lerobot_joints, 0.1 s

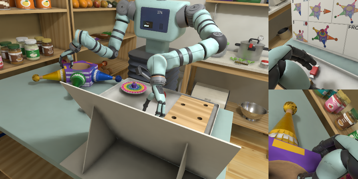R joints 23 4 10 104 14 -127 94, 470 -355 77, 0 0 -100, 42 -91 0, 35, tips 15 16 105, 18 64 105, 4 63 105. L joints 62 48 -70 79 59 -83 152, 622 265 77, 34 -24 -91, -46 -88 6, 53, tips 13 -6 104, 18 -72 106, 3 -72 105. Torso joints 331. Base. Camera 1159 483 470, -78 -43 -45, -50 86 6
{"right_j1.pos": 23.2, "right_j2.pos": 4.0, "right_j3.pos": 10.5, "right_j4.pos": 103.9, "right_j5.pos": 14.0, "right_j6.pos": -127.2, "right_j7.pos": 93.6, "right_grip.pos": 43, "right_thumb_x.pos": 15.1, "right_thumb_y.pos": 15.8, "right_thumb_z.pos": 104.5, "right_index_x.pos": 17.6, "right_index_y.pos": 63.9, "right_index_z.pos": 105.3, "right_middle_x.pos": 3.6, "right_middle_y.pos": 62.8, "right_middle_z.pos": 105.0, "left_j1.pos": 62.5, "left_j2.pos": 47.8, "left_j3.pos": -70.4, "left_j4.pos": 79.3, "left_j5.pos": 58.6, "left_j6.pos": -83.0, "left_j7.pos": 151.5, "left_grip.pos": 66, "left_thumb_x.pos": 12.5, "left_thumb_y.pos": -6.3, "left_thumb_z.pos": 104.3, "left_index_x.pos": 17.6, "left_index_y.pos": -71.9, "left_index_z.pos": 105.6, "left_middle_x.pos": 3.4, "left_middle_y.pos": -71.7, "left_middle_z.pos": 105.4, "t1.pos": 331.0, "forward.pos": 0.0, "left.pos": 0.0, "turn_left.pos": 0.0}

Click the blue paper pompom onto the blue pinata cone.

{"right_j1.pos": 19.0, "right_j2.pos": 2.5, "right_j3.pos": 7.6, "right_j4.pos": 110.5, "right_j5.pos": 15.7, "right_j6.pos": -128.2, "right_j7.pos": 89.8, "right_grip.pos": 25, "right_thumb_x.pos": 11.7, "right_thumb_y.pos": 22.8, "right_thumb_z.pos": 103.5, "right_index_x.pos": 17.2, "right_index_y.pos": 58.4, "right_index_z.pos": 104.5, "right_middle_x.pos": 3.6, "right_middle_y.pos": 60.0, "right_middle_z.pos": 103.8, "left_j1.pos": 63.6, "left_j2.pos": 46.0, "left_j3.pos": -70.6, "left_j4.pos": 70.2, "left_j5.pos": 59.2, "left_j6.pos": -83.4, "left_j7.pos": 149.8, "left_grip.pos": 66, "left_thumb_x.pos": 12.7, "left_thumb_y.pos": -6.3, "left_thumb_z.pos": 104.3, "left_index_x.pos": 17.6, "left_index_y.pos": -72.1, "left_index_z.pos": 105.6, "left_middle_x.pos": 3.4, "left_middle_y.pos": -71.9, "left_middle_z.pos": 105.4, "t1.pos": 331.1, "forward.pos": 0.0, "left.pos": 0.0, "turn_left.pos": 0.0}
